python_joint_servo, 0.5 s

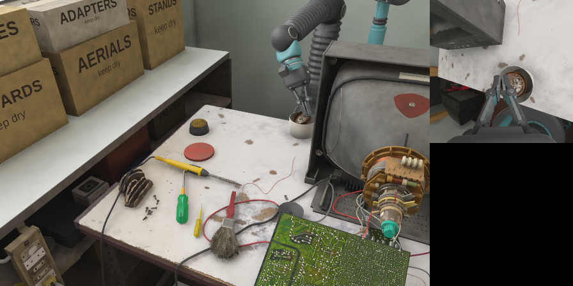R joints -36 -19 115 37 66 159, 282 318 82, -6 64 -77, 70 -52 -49, 2. Torso joints 155. Camera 816 1110 591, -24 -80 -55, -95 32 -4
arm.servo_j([-0.622, -0.328, 2.008, 0.653, 1.151, 2.782])
arm.gripper.move(0.002)
torso.move(0.155)

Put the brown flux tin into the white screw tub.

arm.servo_j([-0.607, -0.326, 2.081, 0.679, 1.100, 2.718])
arm.gripper.move(0.000)
